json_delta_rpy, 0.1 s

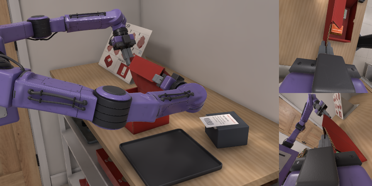R 630 -116 191, 2 100 0, 78 -2 -63, 2. L 666 158 181, -1 -54 -84, -100 2 -1, 6. Base. Camera 26 -1025 596, 46 80 -39, 86 -51 -3

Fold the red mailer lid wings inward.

{"right": {"position": {"x": -3.5, "y": -0.4, "z": 4.3}, "rotation": {"roll": -0.1, "pitch": 5.7, "yaw": 0.0}, "grip": 0.03}, "left": {"grip": 0.05}}
